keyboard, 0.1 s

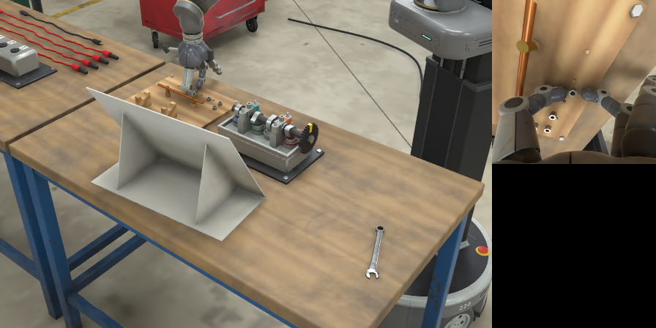R -169 988 1775, 0 100 0, 33 0 94, 23, tips 0 -24 158, 30 123 158, 0 22 160, -30 125 157. Base. Camera 1803, -1 58 81, 100 1 0

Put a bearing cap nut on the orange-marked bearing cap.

> x9 thumb 0 1 0 middle 0 -1 0
